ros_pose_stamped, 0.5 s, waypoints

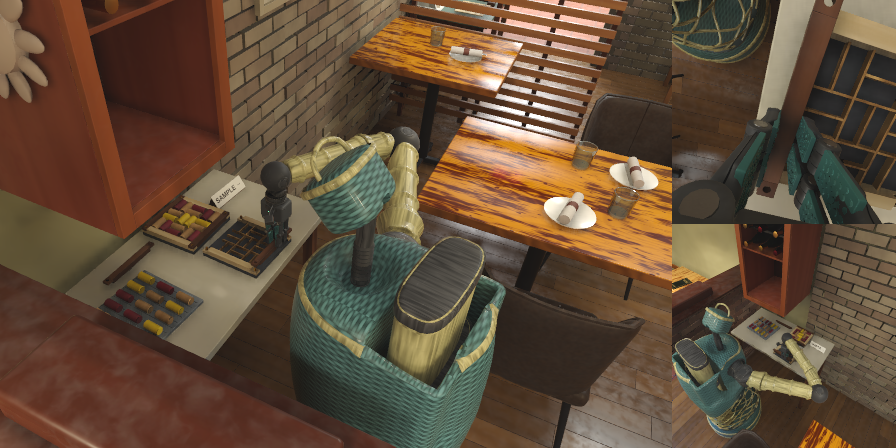R 482 -238 70, -1 1 -100, 100 10 0, 19. Base. Camera -338 755 1202, 40 -66 -64, -83 -55 5
pose: {position: {x: 0.4817, y: -0.2383, z: 0.0705}, orientation: {x: -0.672, y: -0.740, z: -0.003, w: 0.006}}
gripper: {position: 0.0192}
base: {forward: 0.0000, left: 0.0000, turn_left: 0.000}

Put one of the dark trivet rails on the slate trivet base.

pose: {position: {x: 0.4825, y: -0.2398, z: 0.0522}, orientation: {x: -0.672, y: -0.740, z: -0.015, w: 0.013}}
gripper: {position: 0.0105}
